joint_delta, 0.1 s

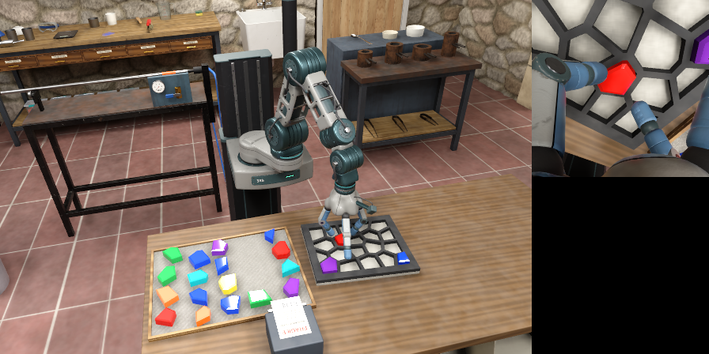R joints -28 8 15 130 0 36 123, 485 182 868, 0 0 -100, -22 -98 0, 43, tips 0 -31 158, 124 0 139, 0 31 157, -124 0 138. Torso joints 584. Base. Camera 1409 -202 1729, -82 14 -55, 20 98 -5

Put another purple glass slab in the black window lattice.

R511504468513500519486520t500490500i500500500m500510501r500500500 B500500500
